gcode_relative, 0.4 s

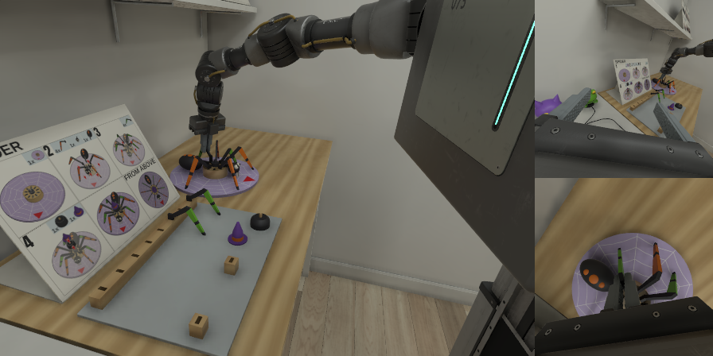R 590 -653 82, 14 -15 -98, -72 -69 0, 5. L 545 293 306, 51 -85 -15, -86 -51 -4, 110. Base. Camera 316 362 485, 5 -90 -44, -100 -8 5

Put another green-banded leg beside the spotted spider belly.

T1 G91 G1 X0.0 Y-0.1 Z-9.2 A0.0 B0.0 C0.0 S0.0
